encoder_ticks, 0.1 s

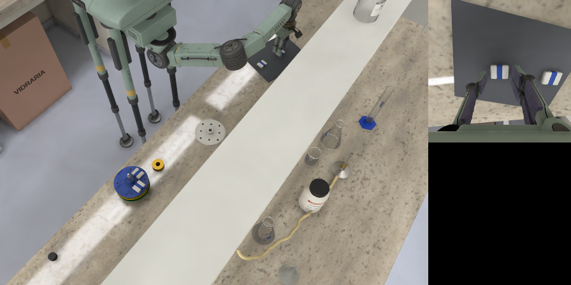R joints -10 112 -89 81 -69 94 95, 568 452 946, 0 0 -100, -4 -100 0, 48. Torso joints 599. Base. Camera 1168 -765 2219, -33 40 -86, 75 66 2
1935,3319,1039,2972,1266,3122,3126,48,599,0,0,2048

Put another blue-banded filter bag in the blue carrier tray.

1938,3308,1030,2984,1257,3107,3131,48,599,0,0,2048
